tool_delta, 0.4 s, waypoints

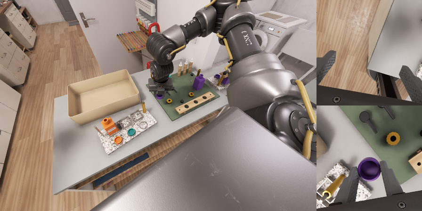R 8 471 432, -2 98 21, 100 1 7, 37. L -560 336 117, 0 100 0, 83 0 56, 110. Base. Head -34 53. Camera 604, 0 80 60, 100 0 0

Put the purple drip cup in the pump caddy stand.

R417433495500500499494 L500500501 B500500500
